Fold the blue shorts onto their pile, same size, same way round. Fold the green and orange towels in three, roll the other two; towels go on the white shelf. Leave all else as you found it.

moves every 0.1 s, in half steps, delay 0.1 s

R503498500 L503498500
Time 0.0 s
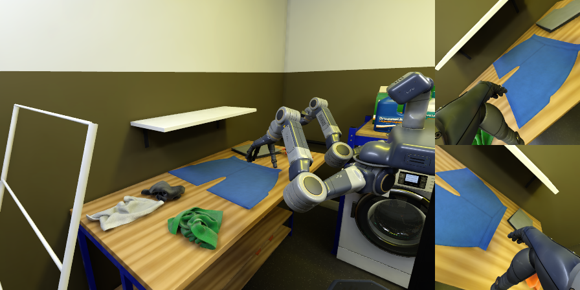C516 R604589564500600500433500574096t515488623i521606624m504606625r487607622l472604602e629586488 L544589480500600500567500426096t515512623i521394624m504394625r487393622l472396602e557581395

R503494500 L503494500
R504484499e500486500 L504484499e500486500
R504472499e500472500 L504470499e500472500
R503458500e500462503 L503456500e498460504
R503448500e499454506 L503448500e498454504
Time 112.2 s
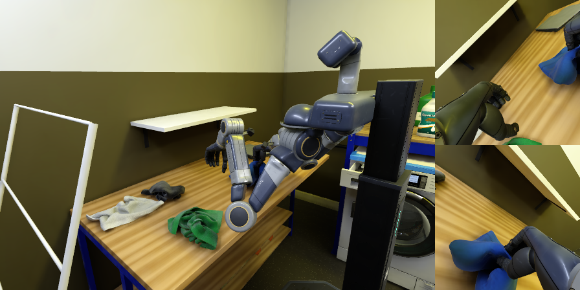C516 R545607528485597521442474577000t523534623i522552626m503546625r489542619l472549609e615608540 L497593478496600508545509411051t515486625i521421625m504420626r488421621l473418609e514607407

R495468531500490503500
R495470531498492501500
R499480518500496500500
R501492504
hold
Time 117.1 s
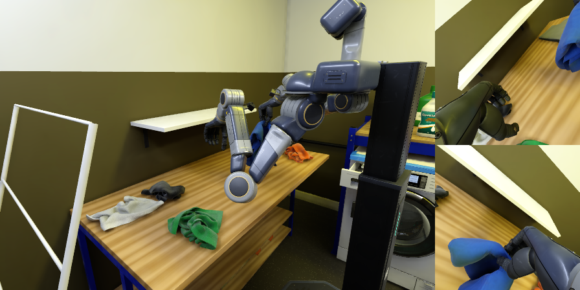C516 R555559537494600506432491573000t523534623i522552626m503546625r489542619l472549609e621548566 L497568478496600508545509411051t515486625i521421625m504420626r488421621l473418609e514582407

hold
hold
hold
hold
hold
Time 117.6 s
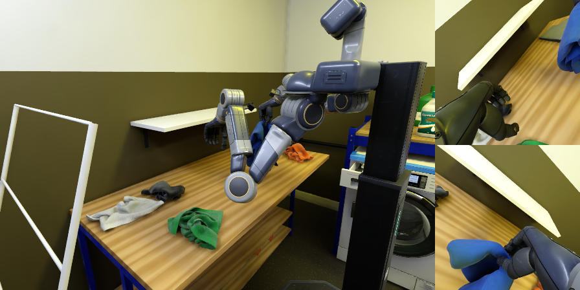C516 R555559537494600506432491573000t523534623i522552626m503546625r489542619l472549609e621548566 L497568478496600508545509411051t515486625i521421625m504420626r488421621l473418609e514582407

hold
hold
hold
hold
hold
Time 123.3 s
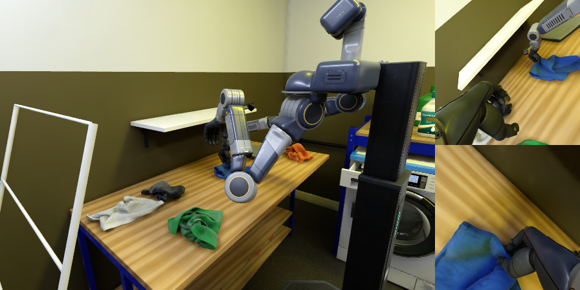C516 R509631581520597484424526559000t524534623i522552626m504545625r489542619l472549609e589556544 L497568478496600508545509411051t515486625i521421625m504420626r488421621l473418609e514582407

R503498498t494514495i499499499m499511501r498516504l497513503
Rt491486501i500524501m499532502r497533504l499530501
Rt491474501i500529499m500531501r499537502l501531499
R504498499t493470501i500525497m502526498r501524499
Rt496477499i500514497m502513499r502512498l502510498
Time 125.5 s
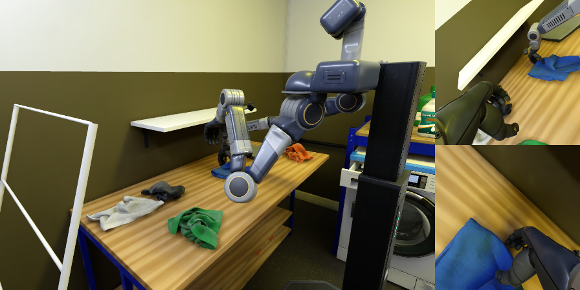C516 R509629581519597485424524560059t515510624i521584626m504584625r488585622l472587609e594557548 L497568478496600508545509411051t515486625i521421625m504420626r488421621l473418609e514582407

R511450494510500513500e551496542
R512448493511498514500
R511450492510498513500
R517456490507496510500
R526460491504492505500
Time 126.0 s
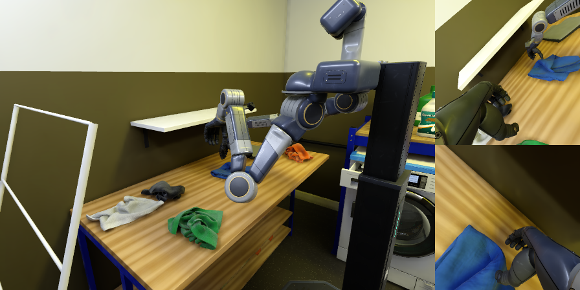C516 R511616580507600495421508561060t515510624i521584626m504584625r488585622l472587609e608557558 L497568478496600508545509411051t515486625i521421625m504420626r488421621l473418609e514582407

R537462490501490504500
R546462491501488504500
R556468491501490502500
R560470490501490502500e563502518
R564472492502490503500e568502514
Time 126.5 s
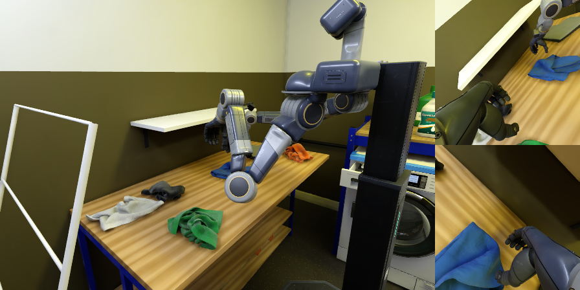C516 R522606577503600498415504553060t515510624i521584626m504584625r488585622l472587609e624558563 L497568478496600508545509411051t515486625i521421625m504420626r488421621l473418609e514582407

R565474494502490503500e569506509
R565476497500490503500e565506504
R562480499500490503500e561504502
R557482503501488502500
R554486505501488502500
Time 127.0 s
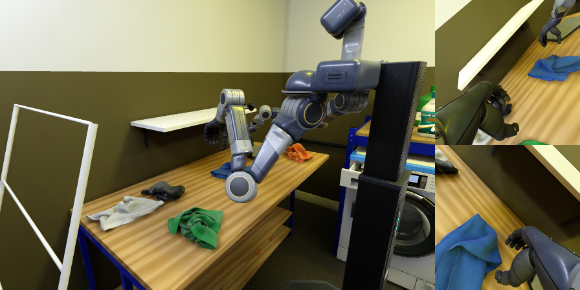C516 R539600577500600500411500545060t515510624i521584626m504584625r488585622l472587609e642560564 L498568478496600508545509411051t515486625i521421625m504420626r488421621l473418609e514582407

R552486509500488500500
R551486512500486500500
R554486515500486500500
R555488517499486498500
R554490520499486498500e545492494
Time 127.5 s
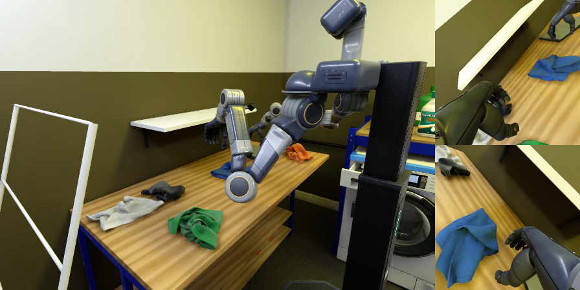C516 R553596580500600500406499533060t515510624i521584626m504584625r488585622l472587609e656560562 L498568478496600508545509411051t515486625i521421625m504420626r488421621l473418609e514582407

R554490522500486500500e544492492
R552492524500488500500e539496489
R548494522500490500500e532498489
R539498519500492500500
R528498514500492500500
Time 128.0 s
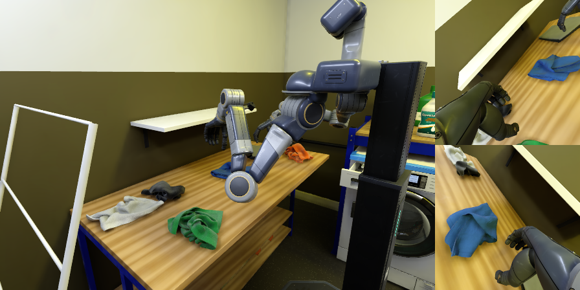C516 R567595586499600500402499522060t515510624i521584626m504584625r488585622l472587609e666559559 L498568478496600508545509411051t515486625i521421625m504420626r488421621l473418609e514582407

R515498506
R506500501
hold
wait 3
R499498498
R498498497
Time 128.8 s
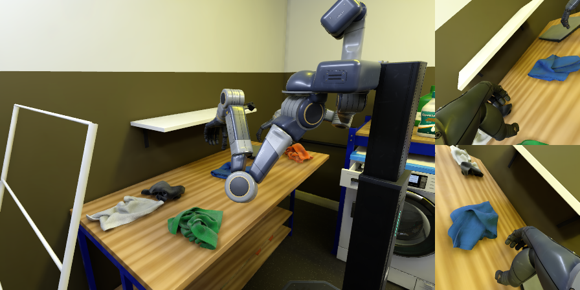C516 R570595588499600500402499519060t515510624i521584626m504584625r488585622l472587609e667560559 L498568478496600508545509411051t515486625i521421625m504420626r488421621l473418609e514582407

hold
hold
R502500499
hold
B503497500
B512488500
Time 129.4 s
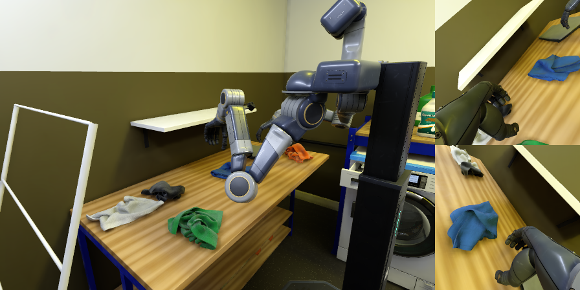C516 R570595588499600500402499519060t515510624i521584626m504584625r488585622l472587609e667560559 L498568479496600508545509411051t515486625i521421625m504420626r488421621l473418609e514582407

B523477500
B530469501
B531469501
B526474500
B515485500
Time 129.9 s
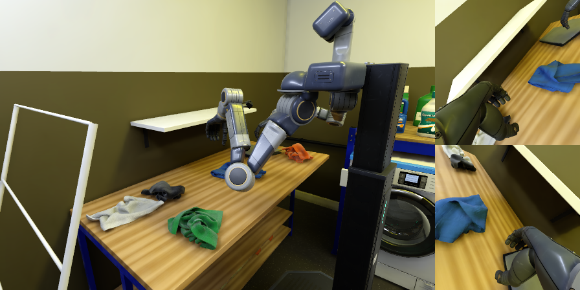C516 R570596611499600499402500519060t515510624i521584626m504584625r488585622l472587609e667560580 L498568502496600507545508411051t515486625i521421625m504420626r488421621l473418609e515582428

hold
hold
R500492487502500499500 L499498486502500499500
R500502503
hold
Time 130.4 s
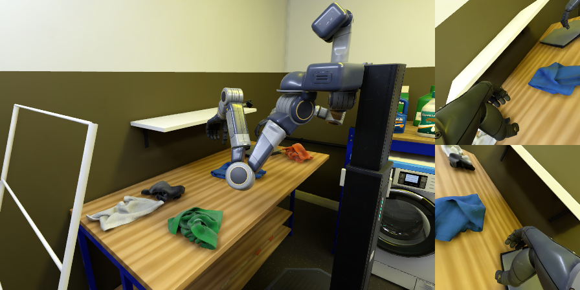C516 R570594609500600501402500519060t515510624i521584626m504584625r488585622l472587609e668559581 L499568499496600508545509411051t515486625i521421625m504420626r488421621l473418609e515582428

hold
hold
hold
hold
hold
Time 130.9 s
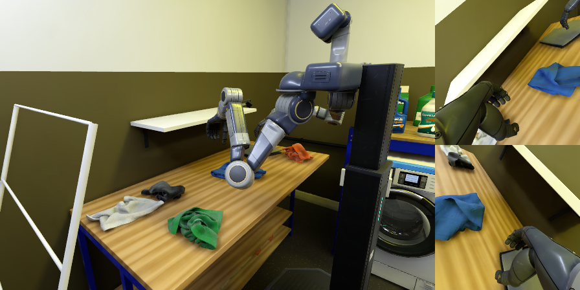C516 R570595610500600500402500519060t515510624i521584626m504584625r488585622l472587609e668559581 L499568500496600508545509411051t515486625i521421625m504420626r488421621l473418609e515582429

R500504500 L500504500
R500518500e498518501 L501518502e498518501
R502534499e498536501 L502534499e496534501
R502544499e498546501 L502544499e500544500
R502546499e499544498 L500548497e507548500
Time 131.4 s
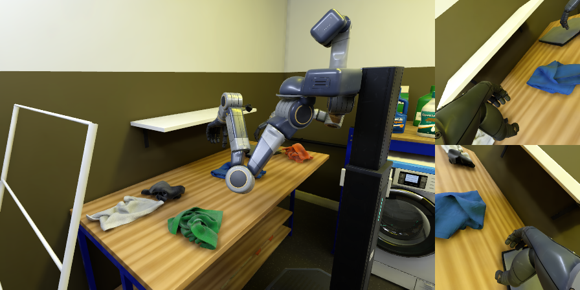C516 R570602610500600500402500519060t515510624i521584626m504584625r488585622l472587609e667566581 L499575501496600508545509411051t515486625i521421625m504420626r488421621l473418609e515589429

R500546497e499544498 L502546496e507546500
R502536499e498540501 L503536498e497538502
R502520499e498526504 L502520499e487522502
hold
hold
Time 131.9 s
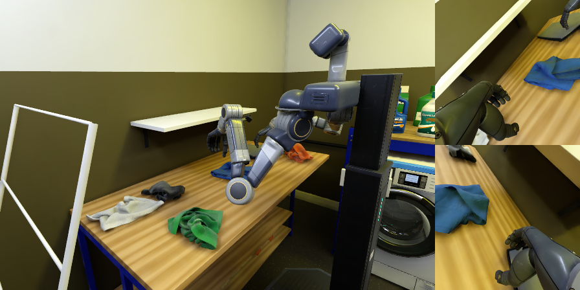C516 R570610610500600500402500519060t515510624i521584626m504584625r488585622l472587609e667575581 L499583501496600508545509411051t515486625i521421625m504420626r488421621l473418609e515597429

hold
hold
hold
R498496491500506500500t500498500i500502500m500502500r500502500l500502500
R497490482500512500500
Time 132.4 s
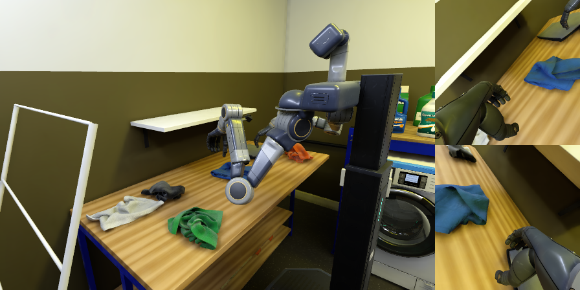C516 R570610610500600500402500521060t515509624i521585626m504585625r488586622l472588609e667574581 L499583501496600508545509411051t515486625i521421625m504420626r488421621l473418609e515597429

R495486474500518500500
R493484470500524500500
R491482464500528500500
R490482463500528500500
R487482462500530500500
